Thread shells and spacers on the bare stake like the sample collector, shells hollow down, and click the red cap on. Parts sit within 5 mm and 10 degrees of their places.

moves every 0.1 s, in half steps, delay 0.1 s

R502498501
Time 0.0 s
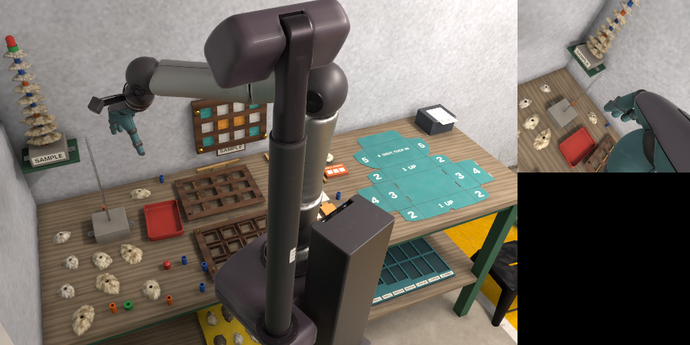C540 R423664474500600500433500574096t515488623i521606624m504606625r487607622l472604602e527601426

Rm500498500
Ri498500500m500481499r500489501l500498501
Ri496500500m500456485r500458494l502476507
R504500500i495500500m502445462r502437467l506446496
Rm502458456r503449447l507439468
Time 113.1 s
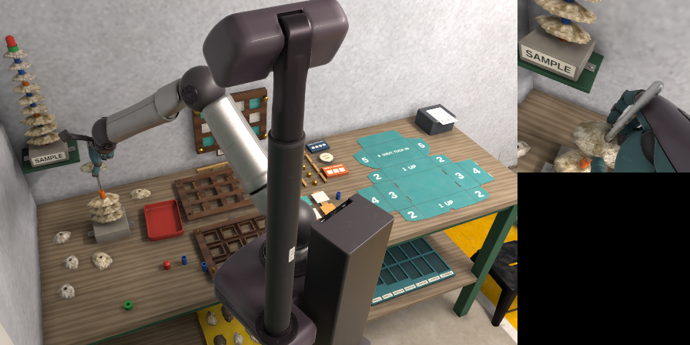C540 R378730520474596492471500596028t516518607i517578608m506545563r490543556l478542551e469630470

R505620498
R505596498
R504564500
R503540499
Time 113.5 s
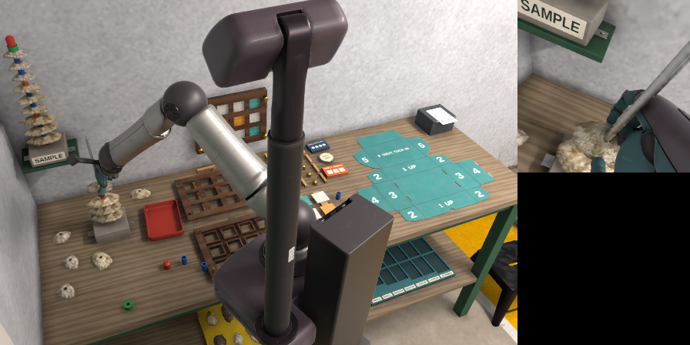C540 R378747520474596492471500596028t516518607i517578608m506545563r490543556l478542551e460637469

R502520501
hold
hold
hold
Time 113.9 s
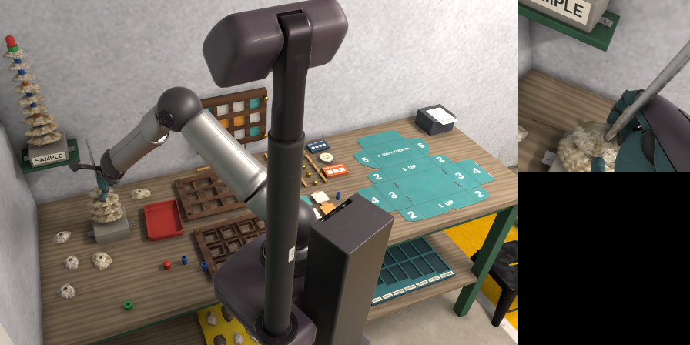C540 R378750520474596492471500596028t516518607i517578608m506545563r490543556l478542551e458639468

hold
R503498499500492500500
R503498499500484500500
hold
R504496500499490502500
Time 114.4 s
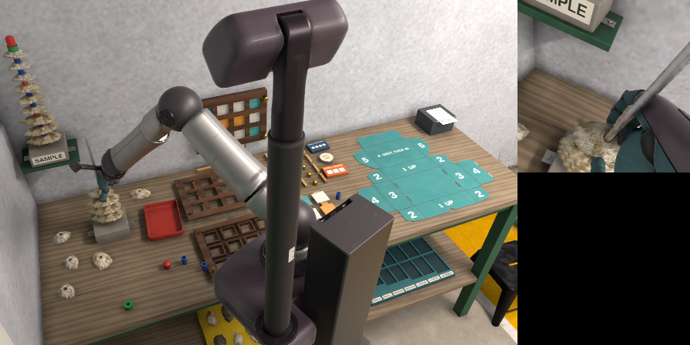C540 R378750520474596491466500594028t516518607i517578608m506545563r490543556l478542551e459639470

hold
hold
R503498499
Rt500511497i501486496
Ri501488496
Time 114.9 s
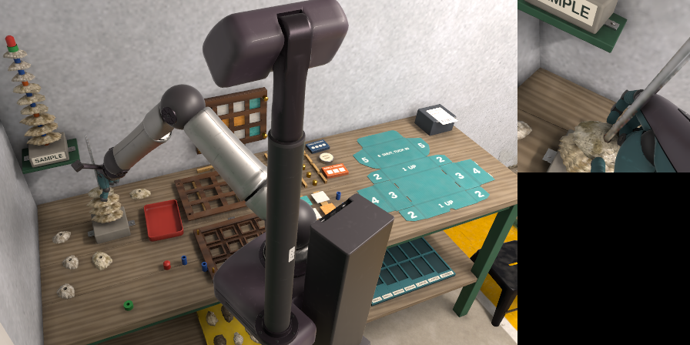C540 R378749520474596490464500593028t516518607i517578608m506545563r490543556l478542551e460639470

Rt501509501i500490503
Rt501501511i498506513m500500503r500499501
Rt497486516i498521515m500499507r500498504l501499502
Rt497474514i498525511m500499509r500498507l501498503
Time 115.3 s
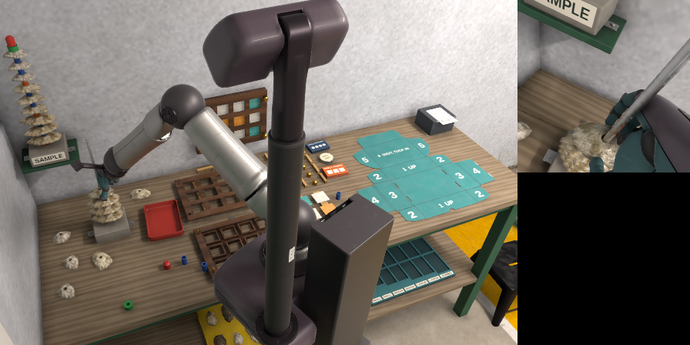C540 R378749520474596490464500593034t517516618i514586621m506544566r490542557l478541552e460638470

Rt499473505i501520502m500499508r500498508l501498505
Rt502483499m500500505
Rt501492498r500499503
Ri500503499r500500502l500500502
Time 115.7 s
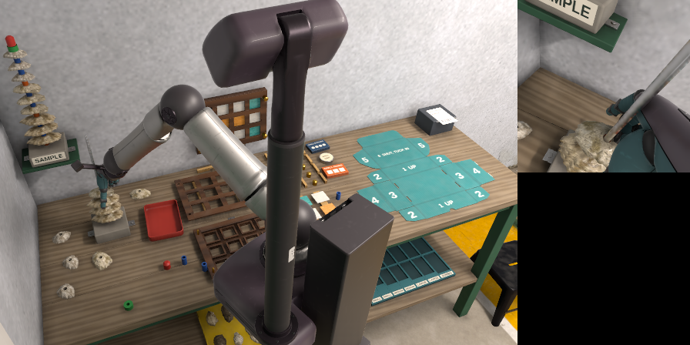C540 R378749520474596490464500593068t516490623i515602625m506543574r490540565l479539556e460639470

hold
Rt500499500l500500502
R508498502l500500502
R525490508
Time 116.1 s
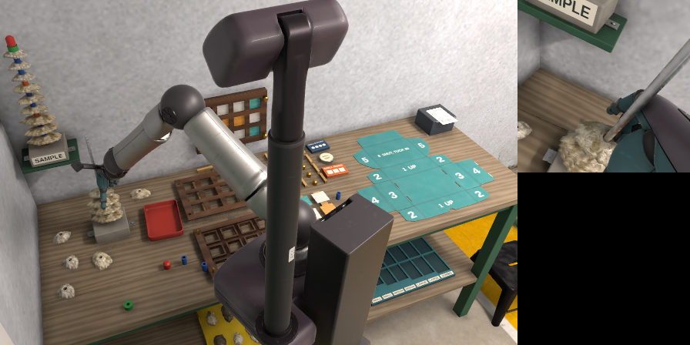C540 R378749520474596490464500593071t515488623i515604624m506543574r490540566l479539559e460639470

R547482517
R581470529
R606462537t500512501i500493501e557448506
R630460540t500517501i500488501
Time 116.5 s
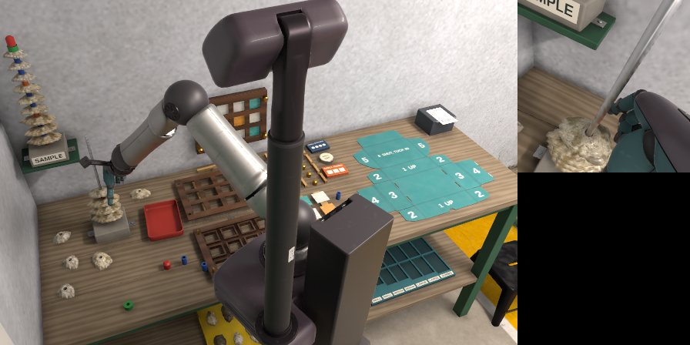C540 R387746523474596490464500593068t515490624i515603625m506543574r490540566l479539559e464633469

R642466537499498502500t500515501i500488501
R649478523t500513500i500493499e518454446
R650490508t500514500i500492499e496466431
R650502485t500513500i500490500e481478426
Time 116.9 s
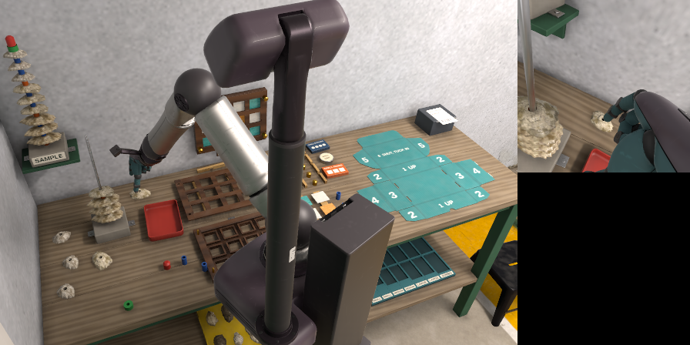C540 R409742528473596489463500593041t515510624i515589625m506544574r490540566l479539559e469626463

R648512468499500502500t500511500i500488500e474488431
R639524446t500509500i500488500e469498436
R630532428t500507500i500488500e466508443
R618544411t500500499i500497500e461518447
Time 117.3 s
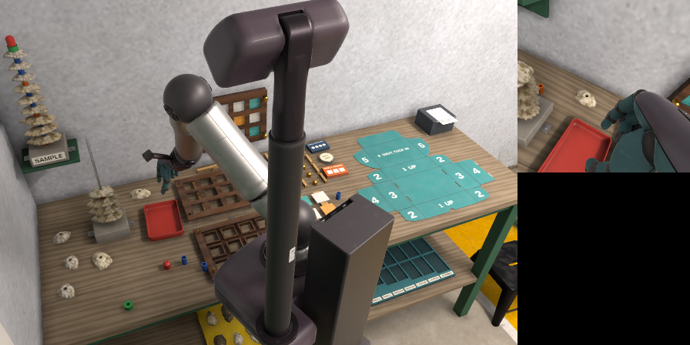C540 R430745521473596489463500593021t515522624i515574626m506543574r490540566l479539559e464624453

R607550401t501507498i501491498m500500498r500500498l500500499e456526454
R597556394499500502500t500501500i500496500m499500500r500500499l501500500e449538459
R591560389t500508499i501489498m500500498r500500498l500500499e442552464
R584564385t499499501i499501501m500500501r500500501l500500501e436566468
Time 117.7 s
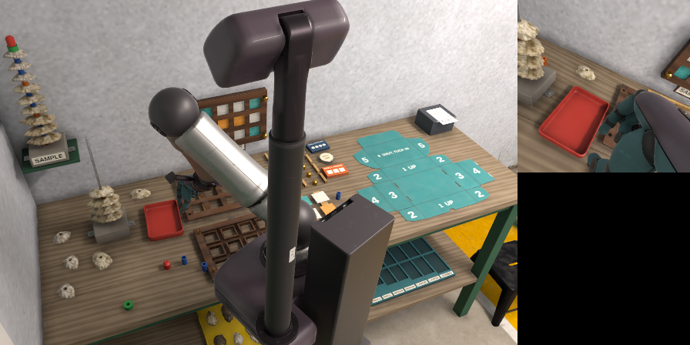C540 R445753505472595489463500593014t516526624i516567625m506543573r490540565l479539559e457629446

R578568385t500505499i500495499m501500500r500501500l500499500e430582470
R570574387500498500500t500497501i499504501m500500502r500500501l500500501e424600473
R562576393e426614474
R552574410499498502500e432616484
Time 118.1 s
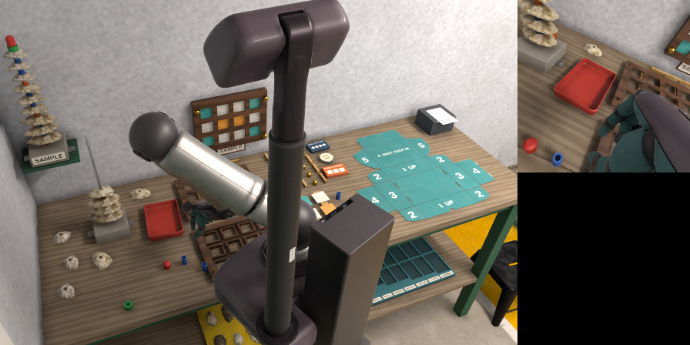C540 R456764488472595489463500593014t515526624i515567625m506543574r490540566l478539560e446643441

R539566430i500502500e445608488
R528556453
R518544473
R510530485
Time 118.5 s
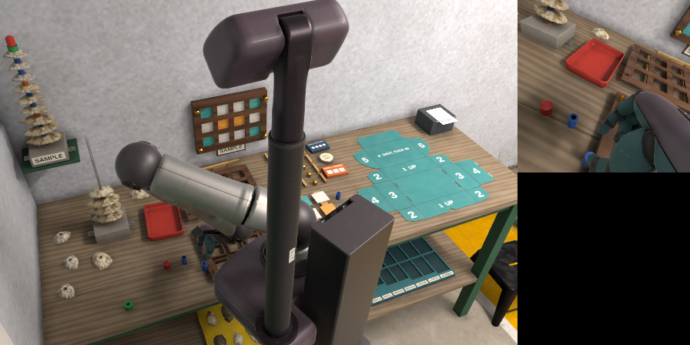C540 R461774479471595488462500593016t515525624i515569625m506543575r490540566l478539560e438658440

hold
R504506497
hold
hold
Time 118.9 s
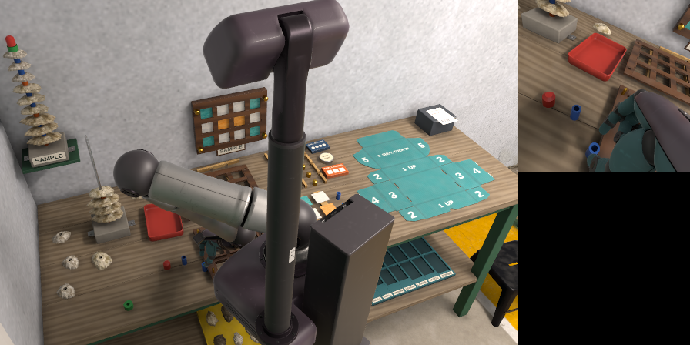C540 R461776478471595488462500593016t515525624i515569625m506543575r490540566l478539560e437661440

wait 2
R500498500
hold
R499500502
hold
R502500501
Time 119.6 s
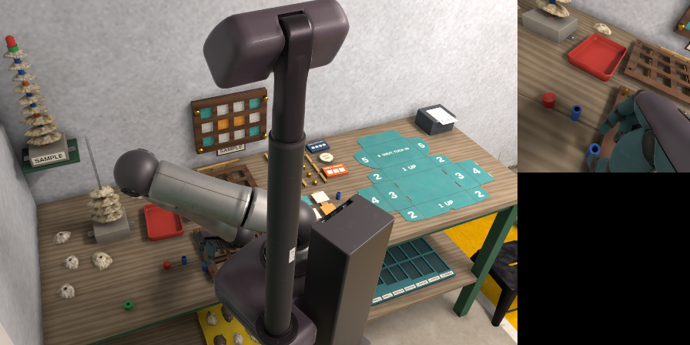C540 R461776478471595488462500593016t515525624i515569625m506543575r490540566l478539560e437661440

hold
hold
R503518499
R503538499t500501500
R503546499t500506499i500496499m500500499r500500499l501500499
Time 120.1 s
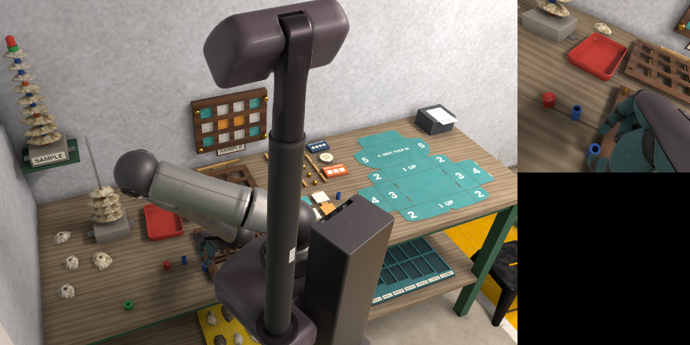C540 R461778478471595488462500593016t515525624i515569625m506543575r490540566l478539560e437663441

R503540499t500501500i500501500r500500501l501500500e487550500
R503526499t500504499i500496499r500500499l500500499e491534496
Rt501507498i501493498m500500497r500500497l500500498e496520496
Rt501510498i501490498r500500497
